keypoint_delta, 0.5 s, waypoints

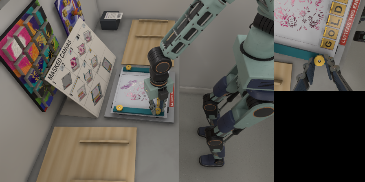R 46 722 468, 0 100 -1, 93 0 37, 27. Base. Camera 799, -5 78 62, 100 6 0

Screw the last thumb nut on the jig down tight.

R501499499482500525519499477 B500500500
